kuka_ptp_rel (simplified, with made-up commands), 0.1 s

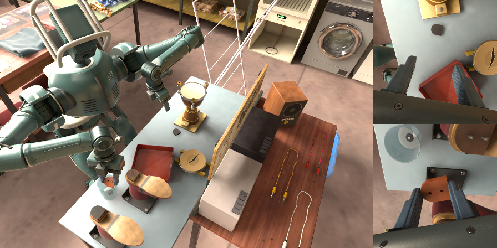R joints 120 46 -108 114 -77 91 -55, 414 -204 872, 7 -14 -99, 86 50 -1, 39. L joints 122 45 -96 132 -66 101 -16, 301 185 899, 5 23 -97, 98 -20 0, 55. Torso joints 210. Base. Camera 885 -382 1697, -41 52 -75, 75 66 4

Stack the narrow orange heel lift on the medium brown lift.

R: PTP_REL {A1 0.06, A2 -3.33, A3 0.09, A4 -2.83, A5 1.49, A6 0.18, A7 4.84}
R: GRIP(26.5)
L: PTP_REL {A1 0.07, A2 0.03, A3 0.06, A4 0.02, A5 0.09, A6 0.04, A7 0.00}
